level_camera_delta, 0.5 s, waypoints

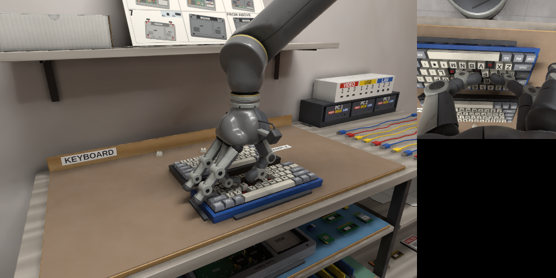R 72 302 533, 0 100 0, -89 0 -45, 16, tips 0 -22 158, 30 125 157, 0 17 160, -30 121 161. Base. Camera 352, -1 35 94, 100 2 0

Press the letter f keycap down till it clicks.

R500504500500500500493t500504500i500500500m500496500r500504496 B500500500
